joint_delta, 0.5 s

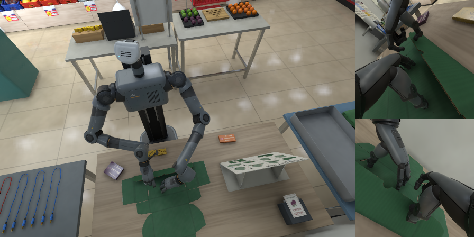R joints 21 41 -59 113 -7 -70 75, 524 -90 833, 17 0 -99, 99 -2 17, 27, tips 18 17 107, 27 76 109, 6 44 75, -13 40 67. L joints 42 28 -48 78 80 -63 -56, 571 19 796, 3 -3 -100, 3 100 -3, 96, tips 17 12 121, 29 -106 123, 6 -107 124, -18 -107 121. Torso joints 675. Base. Camera 846 36 1975, -54 12 -83, 26 96 -4

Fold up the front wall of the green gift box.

R522478503437536527485499t500502500i500500500m500500500r500500500 L502484488457498501490492t505495502i500500500m500513503r500500500 T499 B500500500
